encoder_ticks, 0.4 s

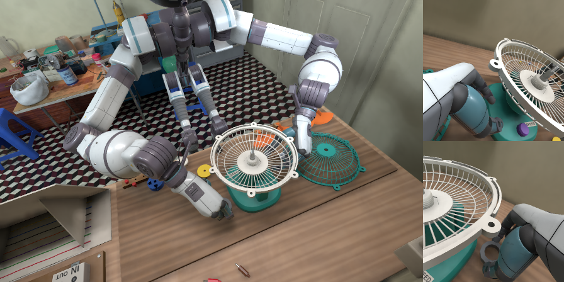R joints 100 42 -53 95 68 -68 35, 864 -127 863, -8 32 -94, 97 25 0, 28, tips 21 24 153, 22 90 154, 8 54 81. L joints 100 54 -63 107 80 -45 70, 792 86 878, -11 -79 -61, -98 1 17, 18, tips 21 -31 153, 23 -85 155, 9 -54 93. Torso joints 272. Base. Camera 1143 -180 1454, -67 14 -73, 35 93 -13
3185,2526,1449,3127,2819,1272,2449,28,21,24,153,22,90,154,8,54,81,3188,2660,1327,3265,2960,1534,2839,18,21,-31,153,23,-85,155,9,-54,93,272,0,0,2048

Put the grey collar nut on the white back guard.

3196,2528,1442,3121,2838,1273,2432,13,22,35,152,24,79,153,8,54,79,3188,2660,1328,3265,2960,1534,2839,19,21,-31,153,23,-85,155,9,-54,93,271,0,0,2048
